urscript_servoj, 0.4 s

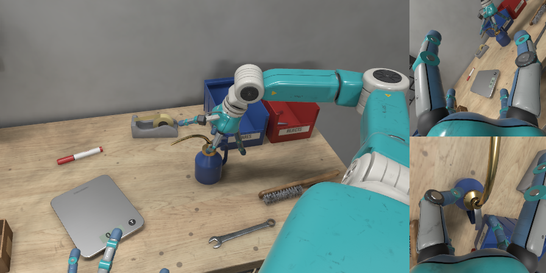R joints 13 87 -15 114 -100 67 -81, 426 -465 138, 37 8 -93, 34 -94 6, 58, tips 0 -36 123, 95 0 110, 0 35 123, -92 0 112. L joints 9 4 -22 137 -127 64 -116, 338 -12 250, 34 -94 -7, -94 -34 -5, 126, tips 0 73 123, 73 0 123, 0 -73 123, -73 0 123. Torso joints 542. Camera 80 185 777, 37 -66 -65, -86 -52 3
servoj([0.2240, 1.5211, -0.2560, 1.9834, -1.7440, 1.1714, -1.4132]) # right
rq_move(137) # right
set_thumb([0.000, -0.036, 0.123]) # right
set_index([0.095, 0.000, 0.110]) # right
set_middle([0.000, 0.035, 0.123]) # right
set_ring([-0.092, 0.000, 0.112]) # right
servoj([0.1523, 0.0754, -0.3885, 2.3930, -2.2211, 1.1194, -2.0314]) # left
rq_move(0) # left
set_thumb([0.000, 0.073, 0.123]) # left
set_index([0.073, 0.000, 0.123]) # left
set_middle([0.000, -0.073, 0.123]) # left
set_ring([-0.073, 0.000, 0.123]) # left
set_torso([0.542])

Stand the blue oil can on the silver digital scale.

servoj([0.2178, 1.4639, -0.3085, 1.9647, -1.8203, 1.1384, -1.4111]) # right
rq_move(134) # right
set_thumb([0.000, -0.037, 0.123]) # right
set_index([0.097, 0.000, 0.108]) # right
set_middle([0.000, 0.036, 0.123]) # right
set_ring([-0.096, 0.000, 0.108]) # right
